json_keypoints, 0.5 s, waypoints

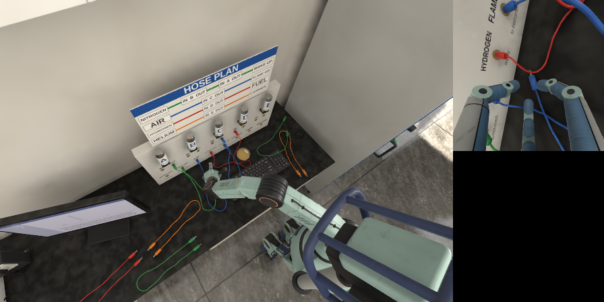R 610 267 54, 66 -30 -69, -63 28 -72, 34, tips 0 -26 146, 21 12 146, -21 13 146. Base. Camera 163 454 1216, 39 -26 -89, -53 -85 1
{"arm": {"points": [531.2, 303.5, 137.4, 626.9, 259.6, 73.9, 592.8, 274.6, 34.9], "thumb": [0.0, -25.6, 146.2], "index": [21.5, 12.0, 146.4], "middle": [-21.3, 12.5, 146.1]}, "base": [0.0, 0.0, 0.000]}

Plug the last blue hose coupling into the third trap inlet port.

{"arm": {"points": [530.4, 282.6, 142.4, 629.9, 253.3, 75.8, 590.9, 264.3, 36.6], "thumb": [0.0, -26.6, 146.1], "index": [22.9, 12.8, 146.6], "middle": [-22.0, 13.0, 146.3]}, "base": [-0.1, 0.0, 0.000]}
